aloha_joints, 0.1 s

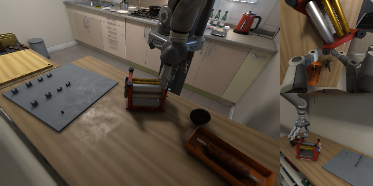R joints -96 34 -59 110 18 65 159, 385 377 162, 0 0 -100, -92 -40 0, 29, tips 0 -27 175, 30 126 156, 0 25 178, -30 122 159. Torso joints 791. Base. Camera 745 682 480, -45 -62 -65, -84 54 7
[-1.668, 0.599, -1.023, 1.928, 0.315, 1.137, 2.769, 0.19, 0.000, -0.027, 0.175, 0.030, 0.126, 0.156, 0.000, 0.025, 0.178, -0.030, 0.122, 0.159, 0.791, 0.000, 0.000, 0.000]

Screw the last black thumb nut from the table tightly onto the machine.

[-1.668, 0.599, -1.023, 1.928, 0.316, 1.137, 2.768, 0.23, 0.000, -0.030, 0.175, 0.030, 0.125, 0.157, 0.000, 0.028, 0.178, -0.030, 0.125, 0.157, 0.791, 0.000, 0.000, 0.000]
